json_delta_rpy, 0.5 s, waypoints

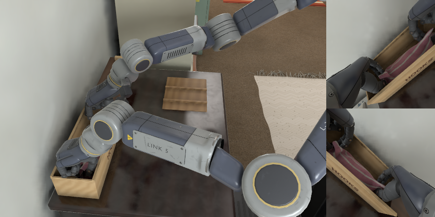R 683 38 43, -1 0 -100, 99 16 -1, 12, tips 15 34 124, 23 61 125, 6 60 125, -10 41 65, -21 39 59. L 683 224 44, -1 0 -100, -99 16 1, 13, tips 15 -33 124, 24 -61 125, 6 -61 125, -10 -41 66, -21 -39 60. Base. Camera 443 651 626, 7 -76 -64, -100 -10 0

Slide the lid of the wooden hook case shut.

{"right": {"position": {"x": -0.1, "y": -0.4, "z": 43.2}, "rotation": {"roll": 0.0, "pitch": 0.1, "yaw": 0.1}, "grip": 0.04, "thumb": {"thumb_x": 0.8, "thumb_y": 5.0, "thumb_z": -1.7}, "index": {"index_x": 0.0, "index_y": -1.8, "index_z": -0.8}, "middle": {"middle_x": 0.0, "middle_y": -2.6, "middle_z": -0.8}, "ring": {"ring_x": 0.0, "ring_y": 0.2, "ring_z": -5.7}, "little": {"little_x": 0.3, "little_y": 0.1, "little_z": -4.8}}, "left": {"position": {"x": 0.4, "y": 1.0, "z": 56.3}, "rotation": {"roll": 0.0, "pitch": 0.0, "yaw": 0.1}, "grip": 0.00, "thumb": {"thumb_x": -0.2, "thumb_y": -7.9, "thumb_z": -1.9}, "index": {"index_x": -1.2, "index_y": 4.4, "index_z": -1.0}, "middle": {"middle_x": 0.0, "middle_y": 4.0, "middle_z": -1.0}, "ring": {"ring_x": 0.0, "ring_y": -0.1, "ring_z": -5.0}, "little": {"little_x": 1.1, "little_y": -1.0, "little_z": -4.8}}}
